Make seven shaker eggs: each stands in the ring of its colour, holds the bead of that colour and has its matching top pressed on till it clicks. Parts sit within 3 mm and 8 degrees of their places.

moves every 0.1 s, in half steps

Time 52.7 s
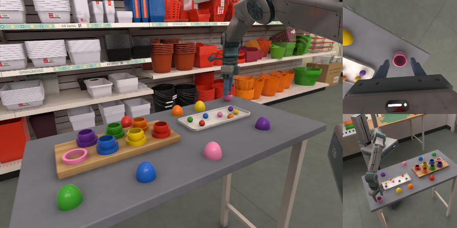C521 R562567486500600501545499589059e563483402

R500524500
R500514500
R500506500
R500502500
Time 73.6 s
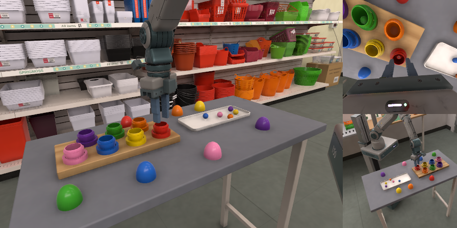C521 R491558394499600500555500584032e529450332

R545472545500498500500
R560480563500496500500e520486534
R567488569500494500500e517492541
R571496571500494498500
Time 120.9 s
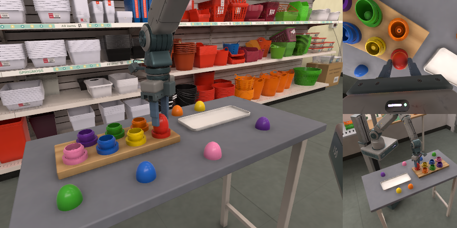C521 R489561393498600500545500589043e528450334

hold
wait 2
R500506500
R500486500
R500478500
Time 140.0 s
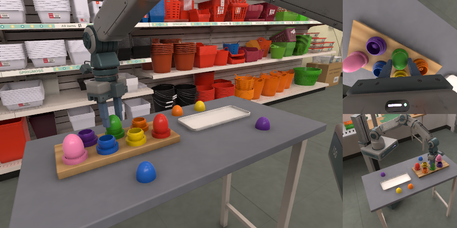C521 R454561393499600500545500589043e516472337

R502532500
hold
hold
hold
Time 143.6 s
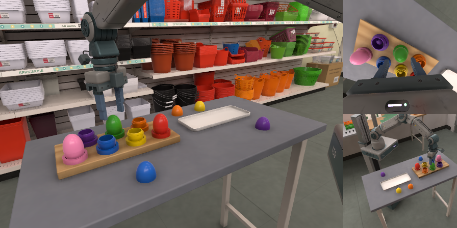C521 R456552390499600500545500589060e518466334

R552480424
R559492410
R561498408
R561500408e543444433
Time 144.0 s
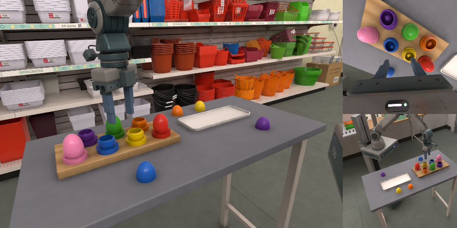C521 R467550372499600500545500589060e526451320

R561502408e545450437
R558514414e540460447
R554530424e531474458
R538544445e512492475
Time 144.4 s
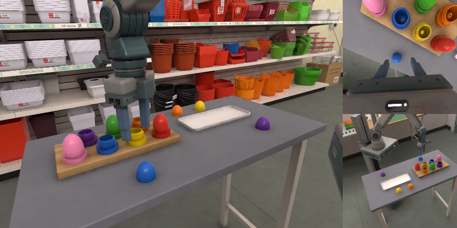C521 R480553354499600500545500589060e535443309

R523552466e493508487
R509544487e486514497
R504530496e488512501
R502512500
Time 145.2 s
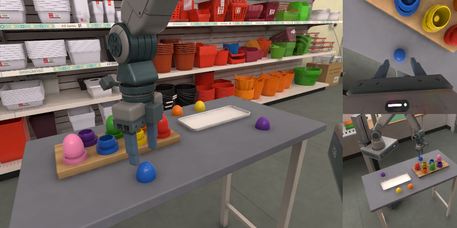C521 R483562349499600500545500589060e533445307

R500536500
R500546500
R500542500
R500532500
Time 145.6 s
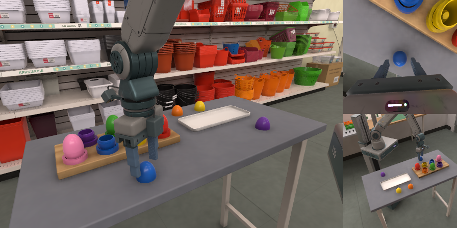C521 R483571349500600500545500589060e529449309

R500520500
R500510502
hold
R500500500
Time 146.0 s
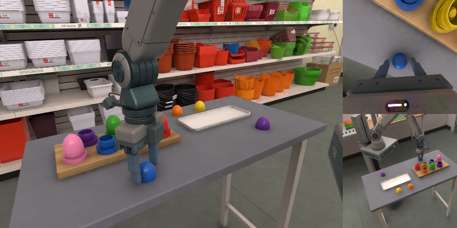C521 R482574349499600500545500589060e527451309

hold
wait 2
R500500500500500500479
hold
hold
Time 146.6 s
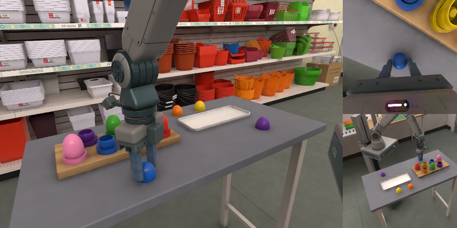C521 R482574349499600500545500589043e527451309

hold
R500492500
R500478500
R498456502
R493432508e529470490
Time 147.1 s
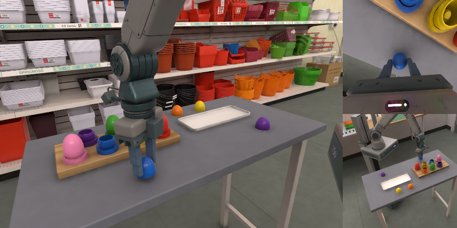C521 R482569349499600500545500589042e529448309

R481420517e525474494
R464424527e512488503
R447444542e489510517
R434468555e468530530
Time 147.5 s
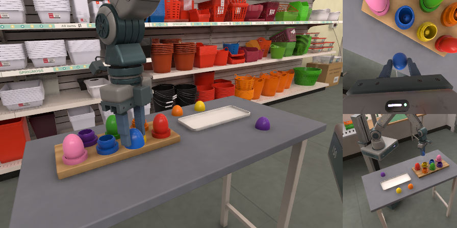C521 R475554355500600500545500589042e532445309

R427490561e455546537
R426502559
R434510551
R449512542
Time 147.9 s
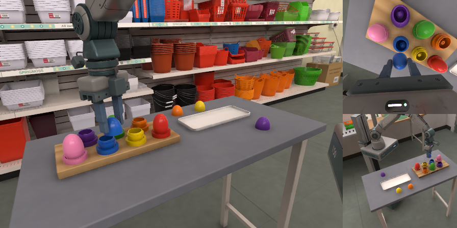C521 R460553367500600500545500589042e522456318

R464512529
R477508518
R487506509
R496502504
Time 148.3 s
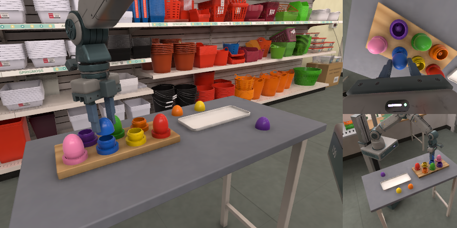C521 R455555372500600500545500589043e519462322

hold
hold
hold
R500512500500500500490
R500522500
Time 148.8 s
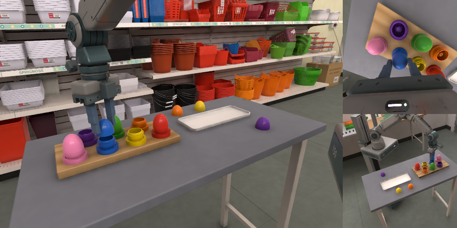C521 R455556372499600500545500589043e519462322

R500526500
R500520500
R500516500
R500512500
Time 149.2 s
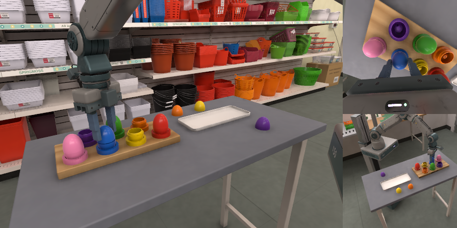C521 R454561372499600500545500589043e518464323

R502512500
R502518500
R502524500
R502530500
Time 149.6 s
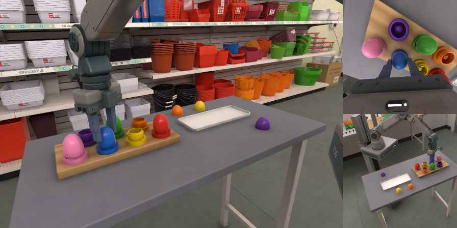C521 R455561372499600500545500589043e517465323

R500530500
hold
hold
R502506500
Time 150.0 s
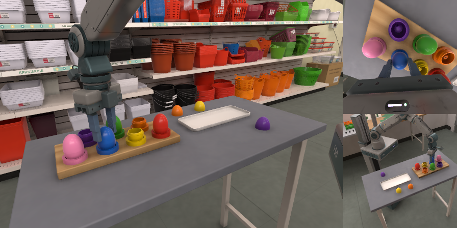C521 R455561372499600500545500589043e517465323

R502486500e505494492
R500478500
R500478500
R500490500
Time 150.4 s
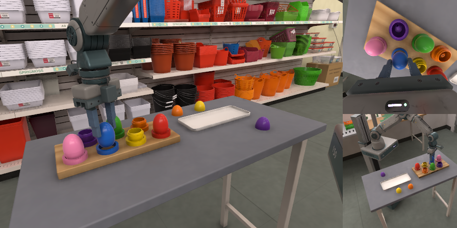C521 R455558372499600500545500589043e518464322

hold
hold
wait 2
R500510500
R502518500
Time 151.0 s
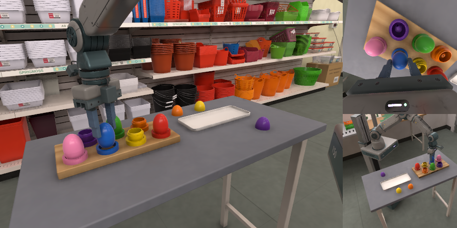C521 R455559372499600500545500589043e518464322

R502518500
R500510500
R500506498
hold
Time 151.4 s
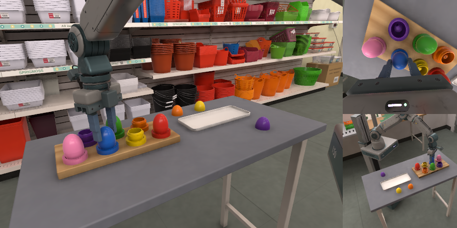C521 R455561372499600500545500589043e517465323

hold
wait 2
R500500500500500500516
hold
hold
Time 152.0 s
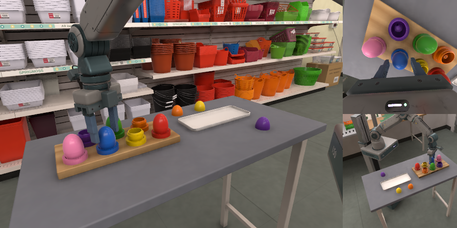C521 R455561372499600500545500589059e517465322

hold
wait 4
R500484500
R502464502
R509446513
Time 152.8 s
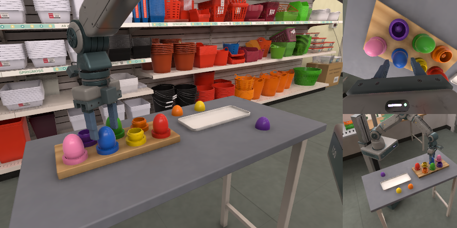C521 R455557372499600500545500589059e518463322

R518442529
R534458557
R548478580e513484537
R559494595e511490545
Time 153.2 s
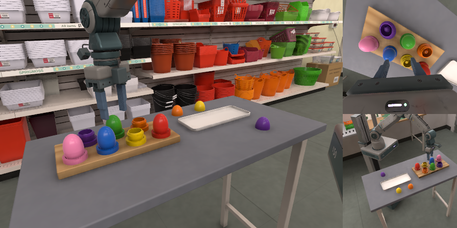C521 R462549383499600500545500589059e522458327

R561498597e512494553
R561500597e514496557
R561500597e514500557
R559500597e512504559
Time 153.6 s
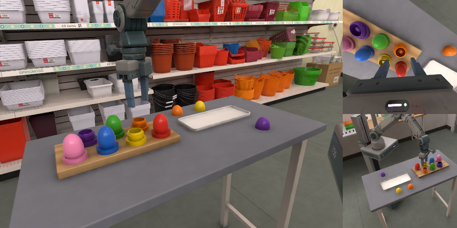C521 R475548403499600500545500589059e525457339

R559500597e514508561
R561500597e515510563
R561500597e517514563
R561500597e519516566
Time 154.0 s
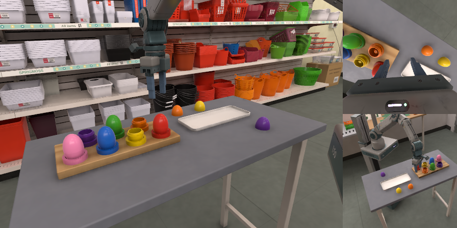C521 R488548424499600500545500589059e528459352

R559504595e519520568
R556516590e517528565
R550532580e515536563
R536550557e508538549
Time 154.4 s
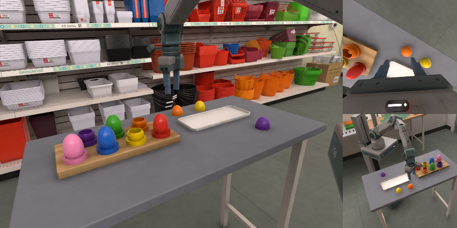C521 R500552443499600500545500589059e532465366

R522556534e500536532
R509546513
R502530504
R500514500
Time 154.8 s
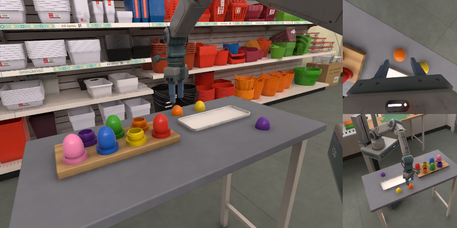C521 R502561448499600501545500589059e532470371

hold
hold
hold
R500518500
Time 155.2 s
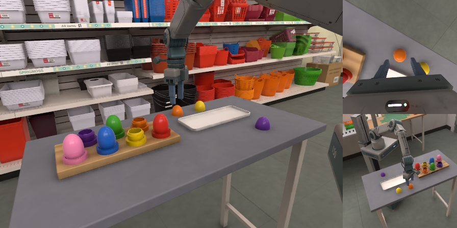C521 R502562448499600501545500589059e532471371

R500536500
R500546500
R502542500
R502532500
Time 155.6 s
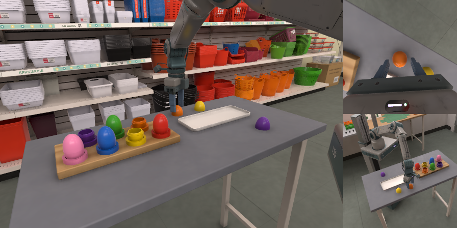C521 R503571448499600501545500589059e531475373

R500520500
R498510500
hold
R500500500
hold
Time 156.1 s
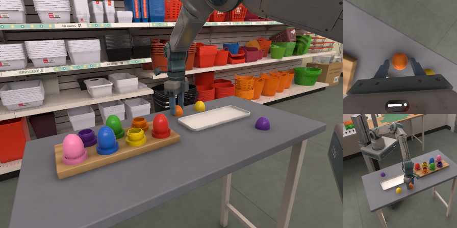C521 R502573448499600501545500589059e531476373

R500498500500500500480
hold
R500500500
hold
R500498500
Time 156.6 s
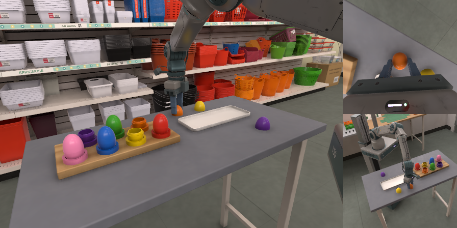C521 R502573448499600501545500589042e531476373

R500484500
R498466498
R493438489
R486420477
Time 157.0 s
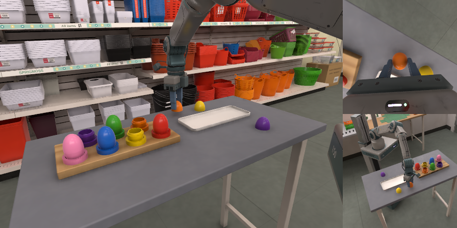C521 R502566447499600501545500589042e531472372

R471420458e495454456
R459438437e486460443
R446460422e480468438
R442480416e480474438
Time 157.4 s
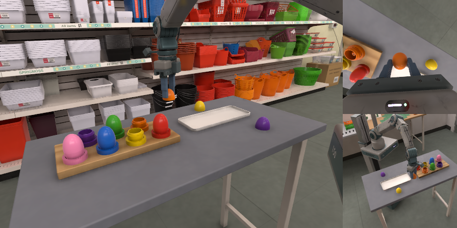C521 R493553435499600501545500589042e529463360

R440494411e480482440
R440502411e480490440
R442504414e480496444
R446506420e482498449
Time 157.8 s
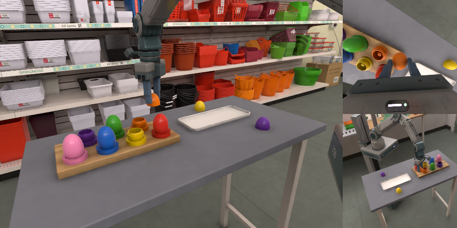C521 R481552416499600501545500589042e525460347

R453510430
R462512445
R475510462
R486506479
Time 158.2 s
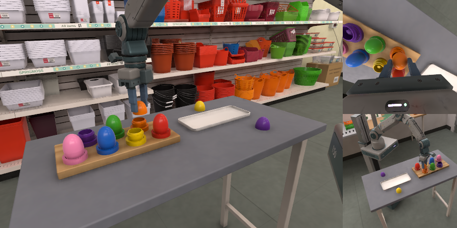C521 R472554404499600501545500589042e523461340

R495502492
R498500498
hold
hold
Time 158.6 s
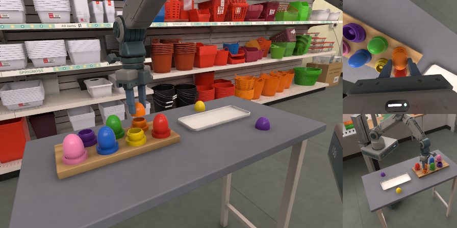C521 R471555403499600500545500589043e522461340

R500512500500500500490
R500522500
R500526500
R502522500
